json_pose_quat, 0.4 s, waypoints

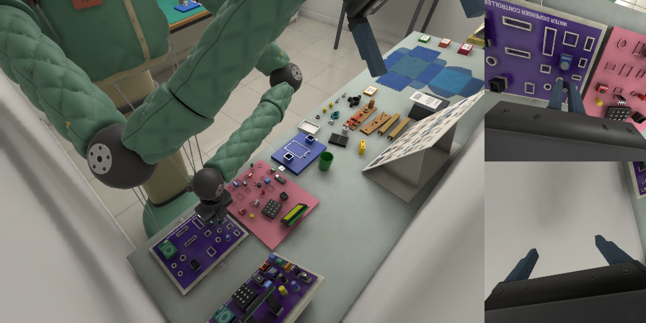R 864 149 1492, 78 -27 -57, -58 4 -81, 110. L 567 -22 851, 0 1 -100, -9 100 1, 11. Camera 982 -191 1649, -53 37 -76, 63 78 -6
{"right": {"position": [0.864, 0.149, 1.492], "rotation": [0.240, -0.566, 0.682, -0.396], "gripper": 0.110}, "left": {"position": [0.567, -0.022, 0.851], "rotation": [0.002, 0.046, -0.999, -0.004], "gripper": 0.011}}

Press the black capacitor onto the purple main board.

{"right": {"position": [0.863, 0.150, 1.493]}, "left": {"position": [0.577, -0.031, 0.838], "rotation": [-0.001, 0.046, -0.999, -0.002], "gripper": 0.000}}
